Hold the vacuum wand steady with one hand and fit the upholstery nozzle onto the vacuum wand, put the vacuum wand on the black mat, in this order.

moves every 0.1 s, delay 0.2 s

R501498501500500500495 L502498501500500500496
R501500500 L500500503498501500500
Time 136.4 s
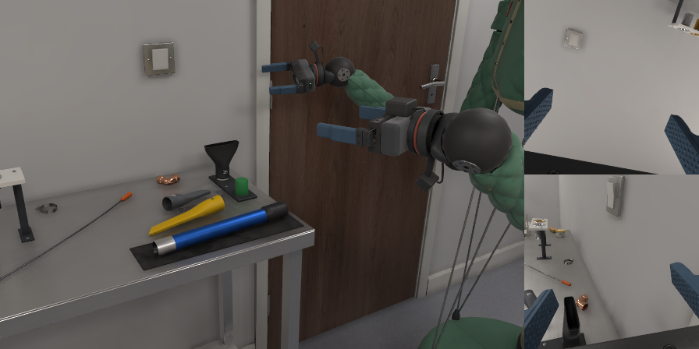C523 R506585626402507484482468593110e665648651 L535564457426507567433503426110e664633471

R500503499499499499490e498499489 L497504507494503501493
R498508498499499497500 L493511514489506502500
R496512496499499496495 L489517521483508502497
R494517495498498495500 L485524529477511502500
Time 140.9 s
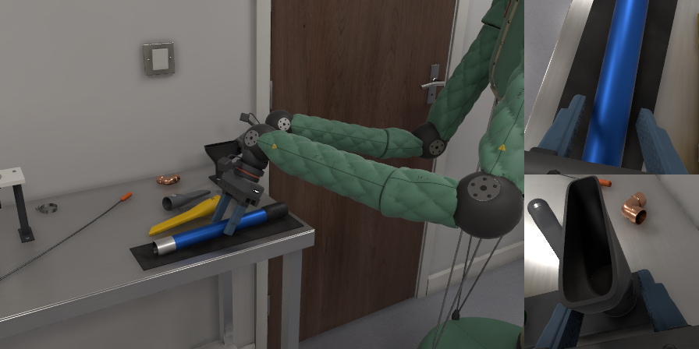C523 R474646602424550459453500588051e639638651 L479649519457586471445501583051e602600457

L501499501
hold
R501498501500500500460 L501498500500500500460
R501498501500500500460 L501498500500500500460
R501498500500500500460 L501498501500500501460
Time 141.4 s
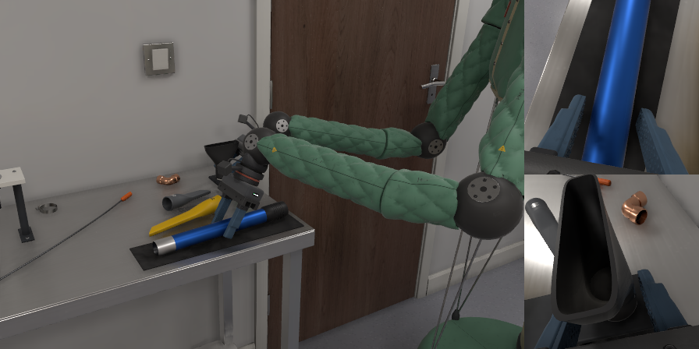C523 R473646601424550459453500588051e638638651 L479650519457586471445500584051e602601457

R502498500500500500460 L502498501500500501465
hold
hold
hold
hold
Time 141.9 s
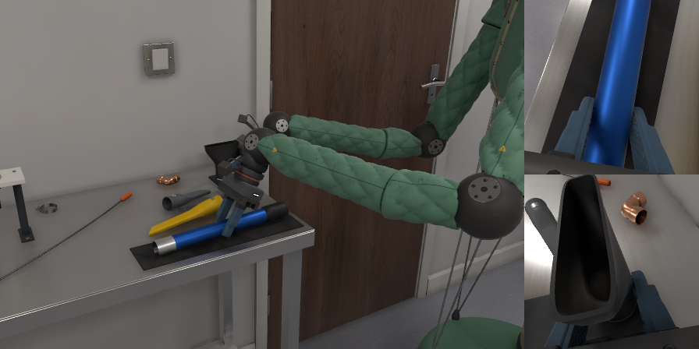C523 R473646601424550459453500588039e638638651 L479650519457586472445500584034e603601457

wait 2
R502494500 L501495500
R502489500 L501491500
R502479500 L501485501500501501500
R502468500499499501500e489494502 L501479501500501502500
R502457499499498500500e484491505 L502473501500501502500
R503452498498496499500e480488505 L503471502499501503500
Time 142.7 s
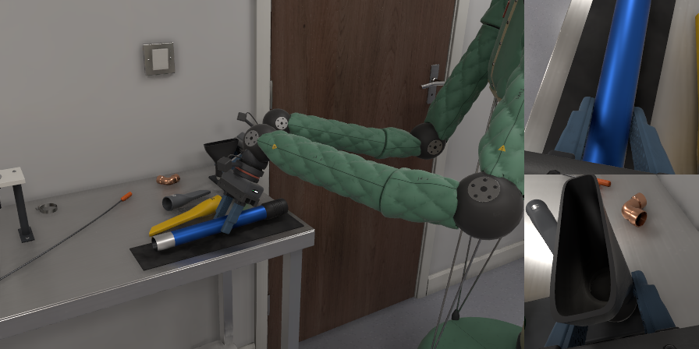C523 R473644601425552459453501588040e638638650 L479647520456585472446500584034e603600456

R502459493497494496500e476486504 L506474505499503504500
R501462489496492493500e470482503 L508478508499504505500
R502463482496489490500e466479501 L512480512499505506500
R503462477495487489500e463475498 L516480516499506508500
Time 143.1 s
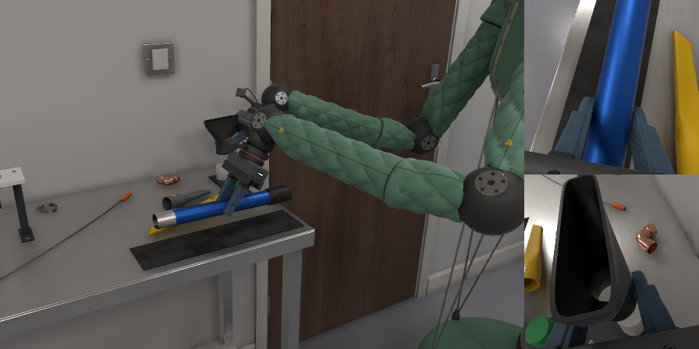C523 R474625599429553453447505585039e632635652 L481636521451583473448498586034e603597453

R504462474495487488500e462472495 L520481519499506509500
R505462473494487488500e462470493 L522481519499507510500
R505463472494486488500 L523481520498507510500
R505462472494486488500 L523481520498507510500
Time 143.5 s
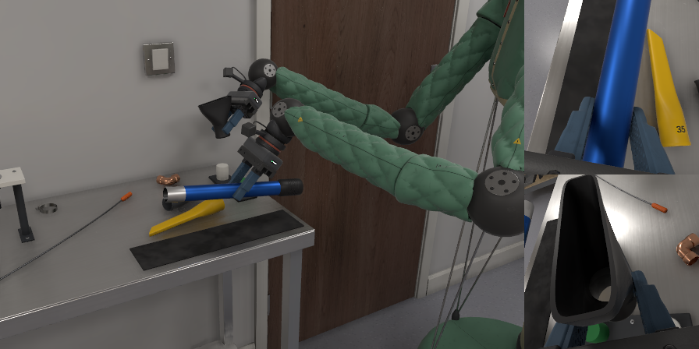C523 R474610589448559438435520574039e619626651 L487629528439576476456494590034e606595449

R504462473495486487500 L523482521499508510500e507498494
R504463473495486487500e463461488 L522482521499508510500e506497493
R505463473494487488500e463459499 L522482520499507510500e506499496
R505461473494486488500e464456498 L523481522499507510500e506500497
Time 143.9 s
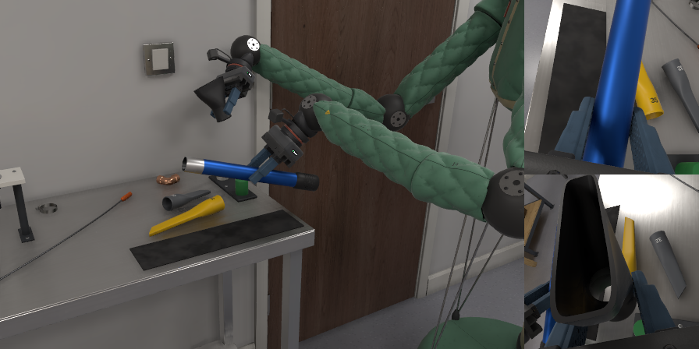C523 R476595577474561425427538557039e605614647 L496622536426565482468490594034e610593445

R505460475494486488500e464452498 L523480521498507510500
R506461474494487488500e465450503 L523481520498507509500
R506463476495487488500e466447506 L523482520499508509500
R507466478495487489500e469448501 L523482521499508510500
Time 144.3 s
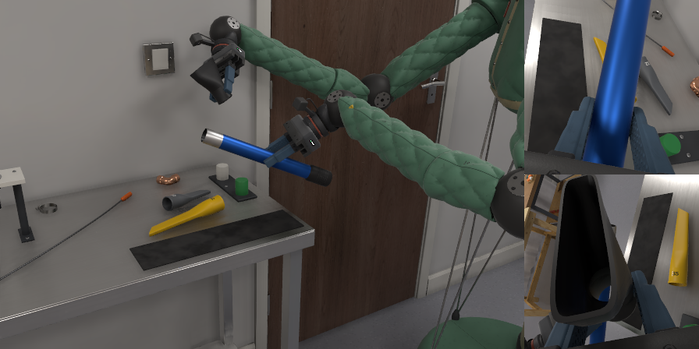C523 R478580565501557418426556538039e592597646 L505614545416553488479489597034e613593443

R510475483495489490500e477458499 L523482521499507510500
R512483487495490491500e484467497 L523482521499507510500
R514494494496493493500e490480500 L521483519499506509500
R516501498497494495500e494489503 L518485516499506508500
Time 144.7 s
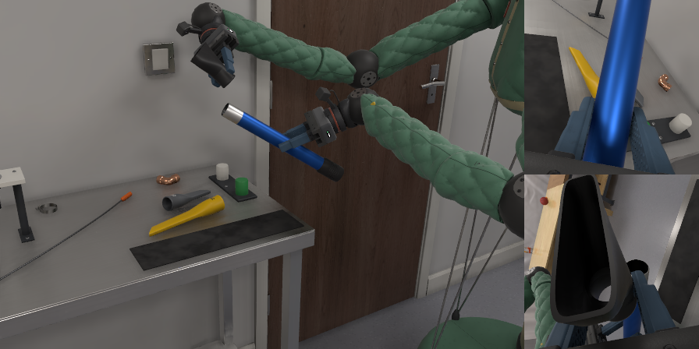C523 R481568555527548417432571519039e580578648 L515606555408540498493489599034e617593441

R513504502498496497500e497493504 L513489512499504505500
R509503502499498498500e496493502 L509493508499503503500
R506501500e496492498 L505495504500501502500
R503500500
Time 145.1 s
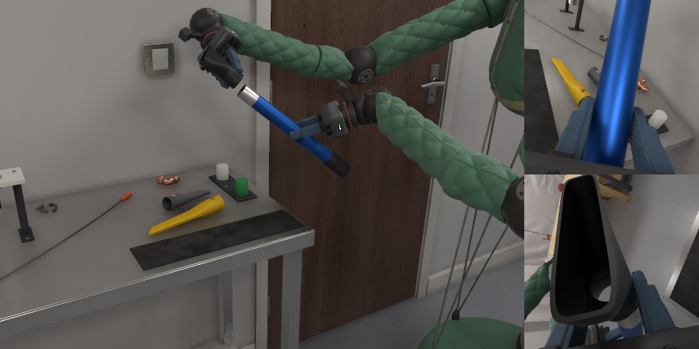C523 R486569555534544417435575513039e579577651 L521602560405532503500490599034e618594441

hold
hold
hold
hold
R503498502 L502498502
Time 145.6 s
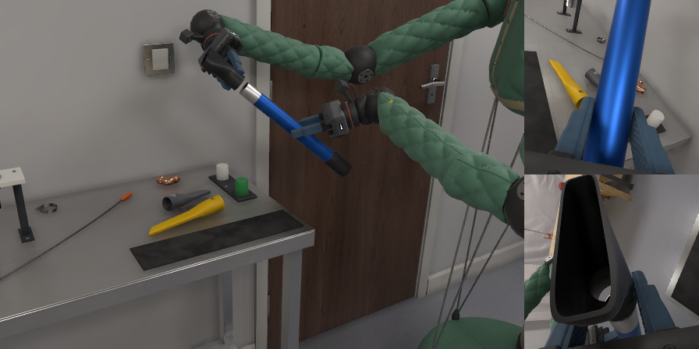C523 R487569555535544417435575513039e579578652 L521602560405531504501490599034e619594441

hold
L501499502
R502497501
hold
hold
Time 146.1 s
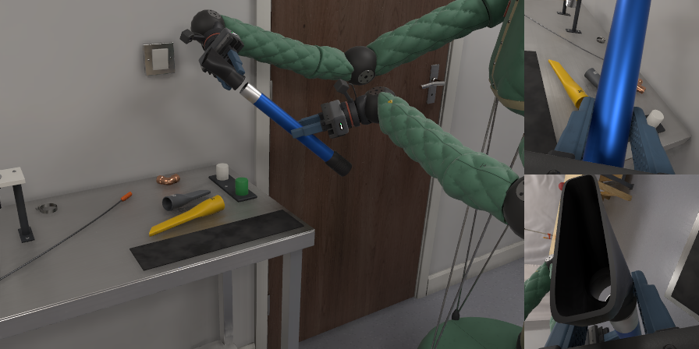C523 R487570555534544417435575513039e580578653 L521602560405531504501490599034e618594442

R503500501500499499500
R504502501501498499500e494487499
R504502501e493486502
R503502502501499500500e494487501
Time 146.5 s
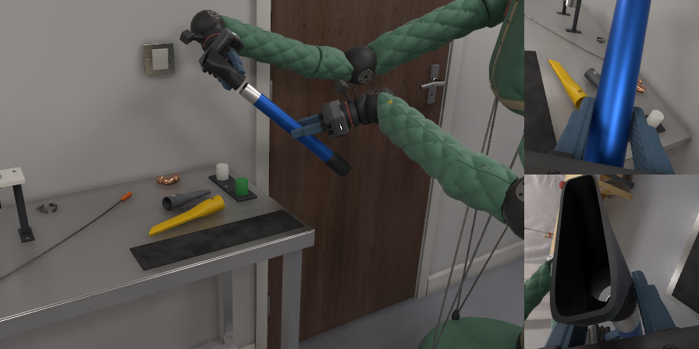C523 R487570555536544418436576513039e579578652 L521602560405531504501490599034e618594442

R504502501e496492497
R506501500
R507501501
R507502501
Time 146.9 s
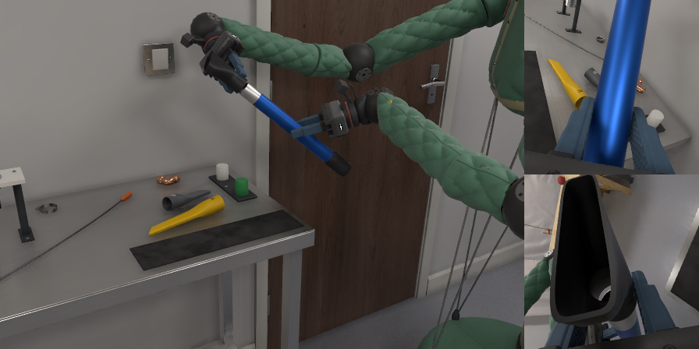C523 R488572555537545419436576513039e578576656 L521602560405531504501490599034e618595442

R507503502
R506502502
R505500501
hold
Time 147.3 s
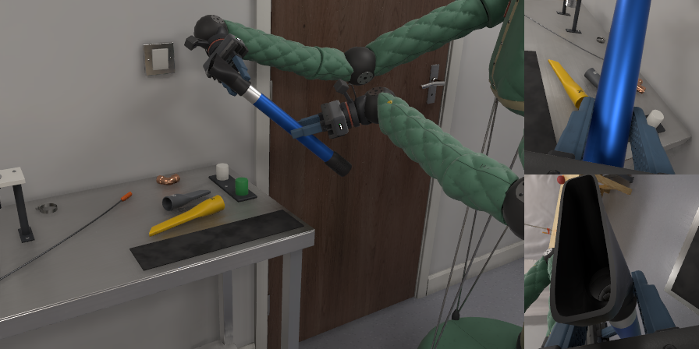C523 R490573555537545419436576513039e580579657 L521602560405531504501490599034e618595442

R502498501
hold
R502498501
R505501501
R508503501
R510504502 L502498501
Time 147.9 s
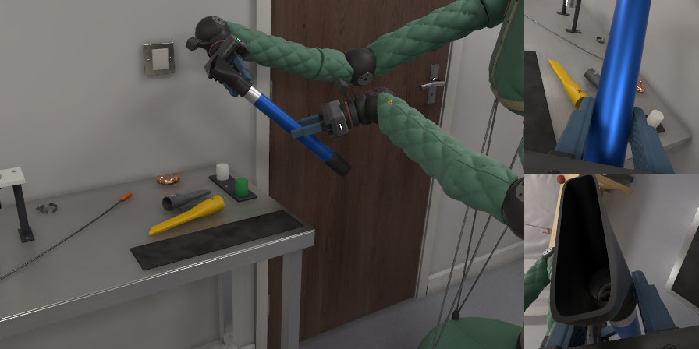C523 R491574555537545419436576513039e580580657 L521602560405531504501490599034e618595442

R511505502
R511506501
R510506501
R512507500
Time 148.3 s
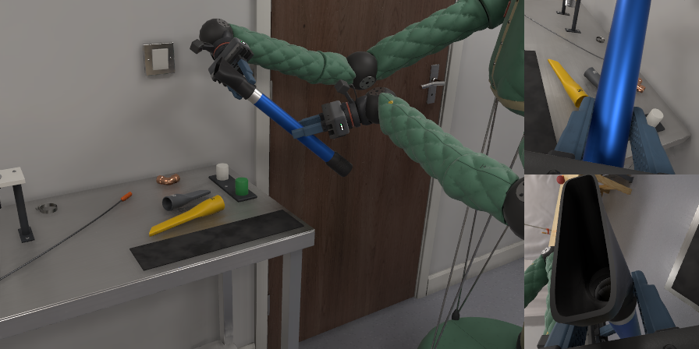C523 R494576556536545418436576513039e582584659 L522602561405531504501490599034e619595442

R513509500501499499500
R511508500
R509505501
hold
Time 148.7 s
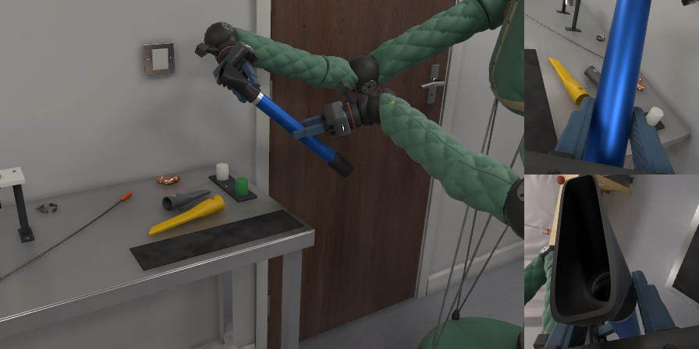C523 R496578556536545418436576513039e584587660 L522603561405531504501490599034e619595441

hold
hold
R501499499
R497495499
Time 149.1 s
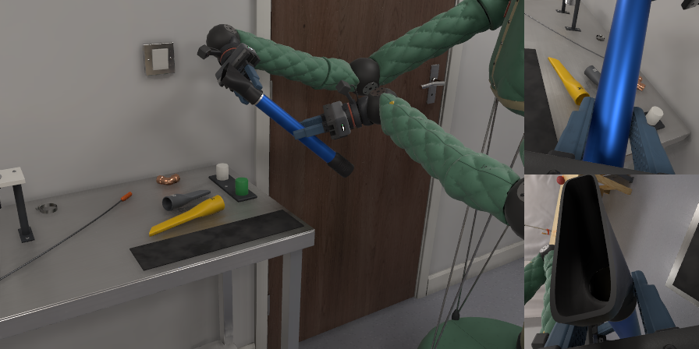C523 R497579556536544418436576513039e585588661 L522603561405532504501490599034e619595441

R496494499
R498495501
hold
hold
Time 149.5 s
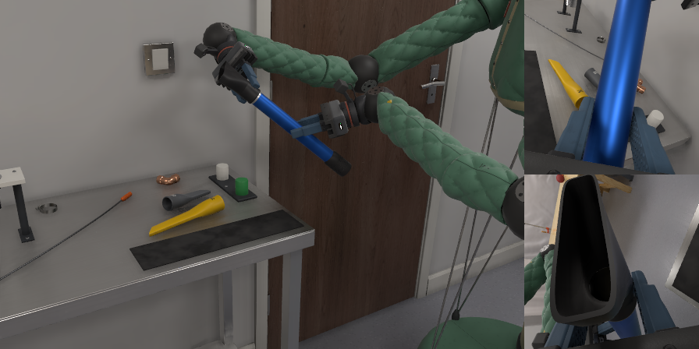C523 R495578556537545419436576513039e583586659 L521602560405531504500489599034e618595442

hold
R500497501
R500497501
R502498501
hold
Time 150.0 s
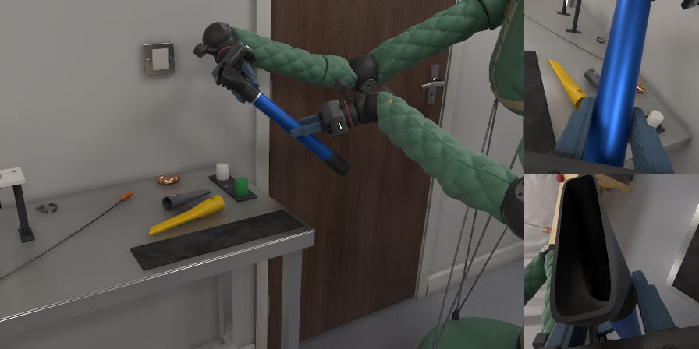C523 R495578556537545419436576513039e583585659 L521602560405531504500489599034e618595442

R502498501500500500500
hold
R502498501
hold
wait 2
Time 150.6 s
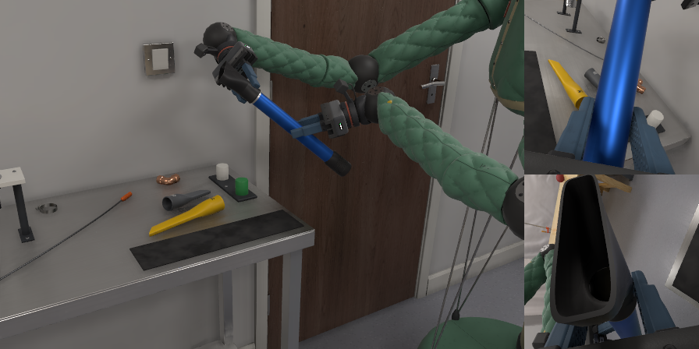C523 R496578556537545419436576513039e583586659 L521602560405531504500489599034e618595442

R502498501500500500530
hold
hold
hold
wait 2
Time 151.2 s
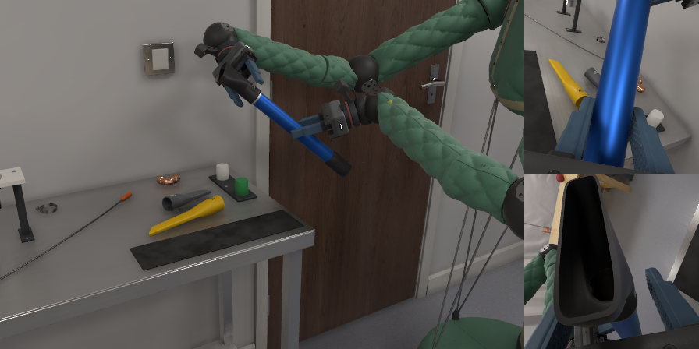C523 R496578556537545419436576513070e584586659 L521602560405531504501490599034e618595442

hold
R500497503500499498500
R498495508500498495500
R496494511500496493500e488478493 L499499499
R494495513499495492500e485471495 L497501496500498498500
R494497512499496492500e484470495 L492503491500496494500
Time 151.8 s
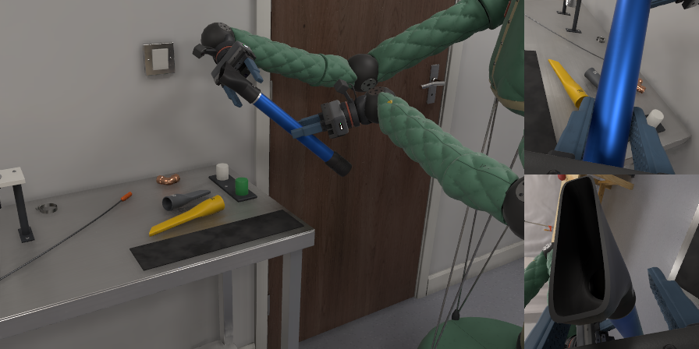C523 R495577557540544419439578512069e583584659 L521602560405531504501490599034e618595442

R495499510500497494500e488474494 L487506486500494491500
R498499505500498497500e491481492 L482509481500492488500
R500498502 L479511477500490486500
L477512475500489485500
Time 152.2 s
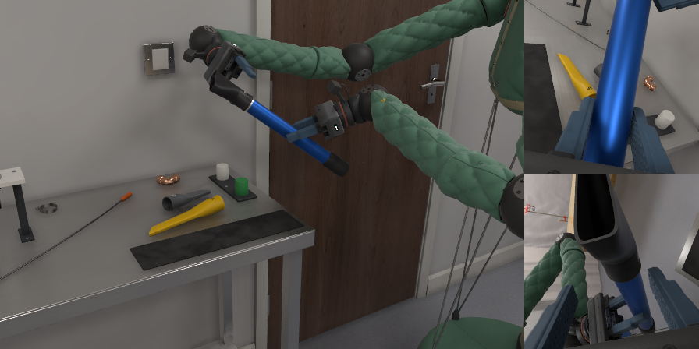C523 R492577561549538422447584508069e578576660 L517604556408539499494489599034e617594442

R502498501500500500500 L477512475500489485500
L477512475501490485500e485498508
L478512476501490485500e484498509
L478516475500490485500
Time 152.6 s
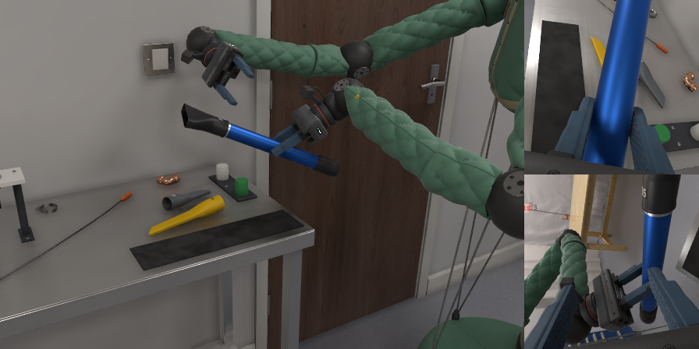C523 R491577562550538422448585508069e578575660 L507610546420558486477492597034e612593444

L478522476500491487500
L478528477500492489500
L477534476500492490500
L479538478500493491500
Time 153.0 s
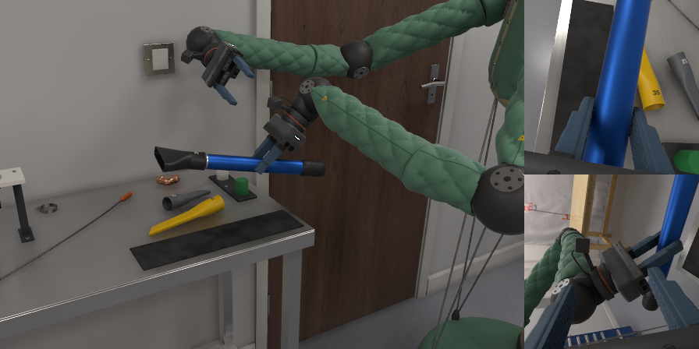C523 R491577562550538422448585508069e578575660 L497619535437574477463497593034e607593447

L481540480500494492500e492510515
L486537485500496494500
L491534489500497496500
L496527494
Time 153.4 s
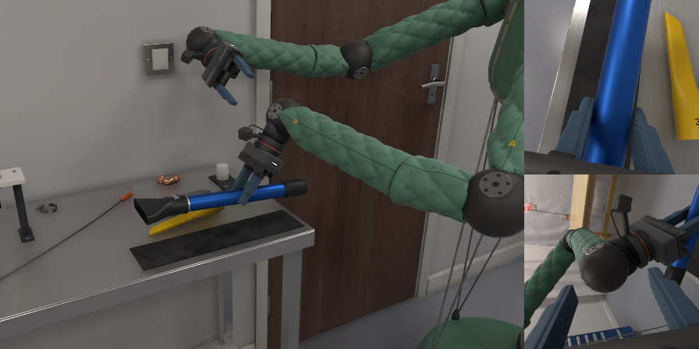C523 R491577562550538422448585508069e578575660 L487635525451583472453502588034e604596452

L499519498
L501511500500500500500
L501506501
L501501500
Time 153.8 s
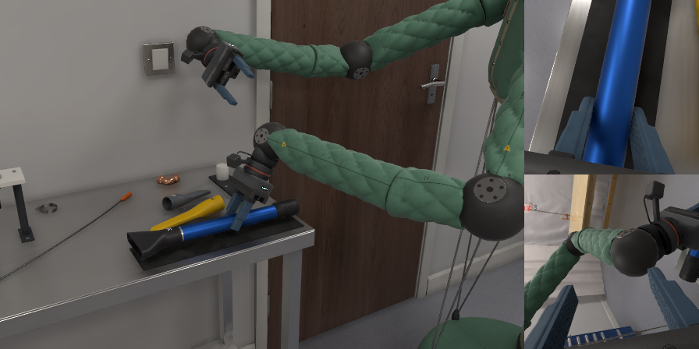C523 R491577562550538422448585508069e578575660 L484648521456585471451504587034e605600454

hold
hold
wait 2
R502498500
hold
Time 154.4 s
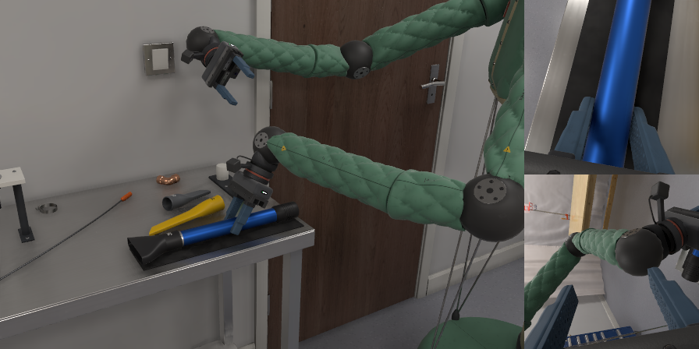C523 R491577562550538422448585508069e578575660 L484650521456585471451504587034e605600455

hold
L501498501
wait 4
R502498500
hold
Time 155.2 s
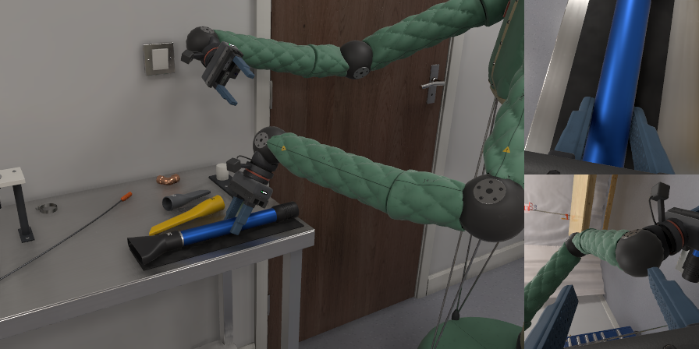C523 R491577562550538422448585508069e578575660 L484650522456585471451504587034e605601455

hold
hold
L501498501500500500521
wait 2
L502498500
R502498501 L502497500500500500509
L503494501
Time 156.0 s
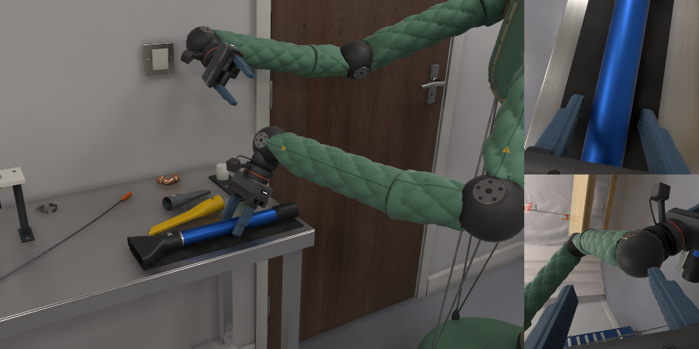C523 R491577562550538422448585508069e578575659 L484650522456585471451504587055e605601455

L504488502500500500505
L506479503
L509470506
L512462508
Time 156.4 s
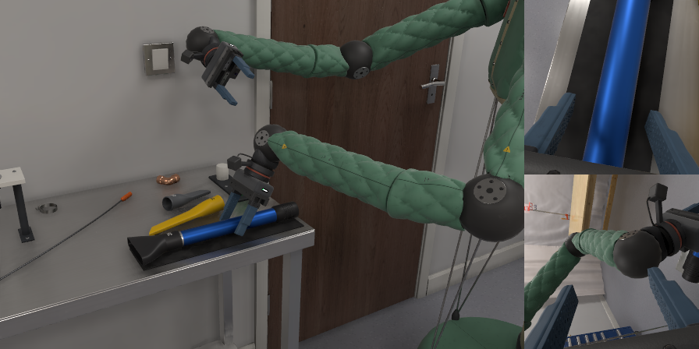C523 R491577562550538422448585508069e578575659 L485648522456585471451504587069e605600455

L513458509
L513459508e490491499
L511464507
L509472506
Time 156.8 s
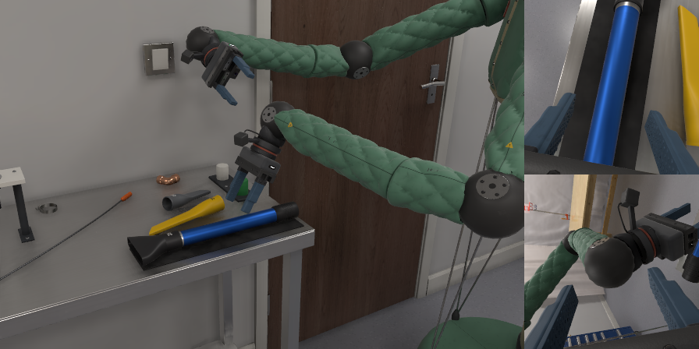C523 R491577562550538422448585508069e578575659 L490632525456585471451504587069e603596452

L506483504
L503492502
hold
hold
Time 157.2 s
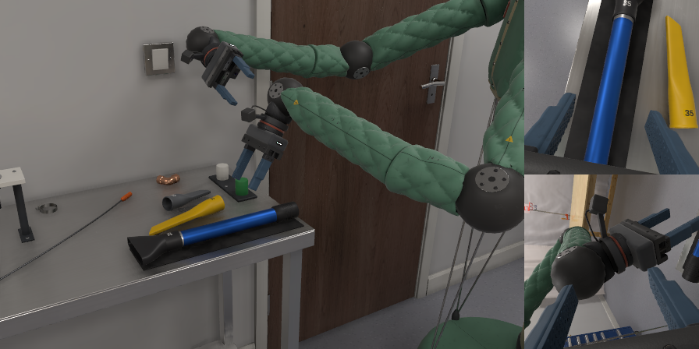C523 R491577562550538422448585508069e578575659 L493623527456585471451504587069e602594451

hold
hold
hold
hold
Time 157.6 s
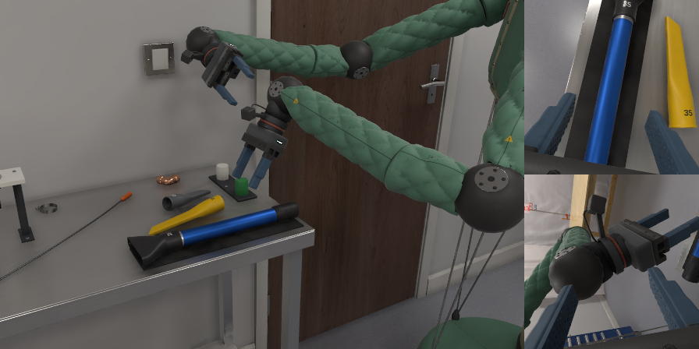C523 R491577561550538422448585508069e578575659 L493622527456585471451504587069e602594451

hold
hold
hold
hold
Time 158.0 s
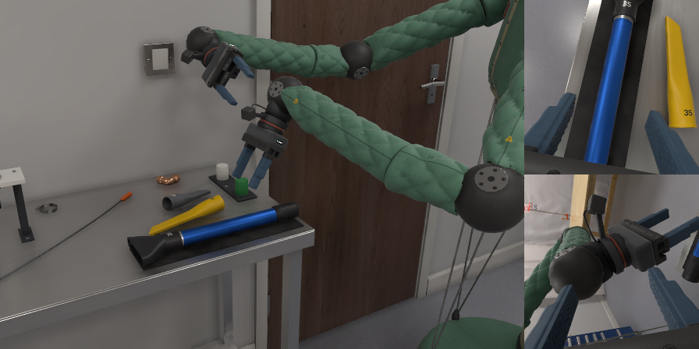C523 R491577562550538422448585508069e578575659 L493622527456585471451504587069e602594451

done
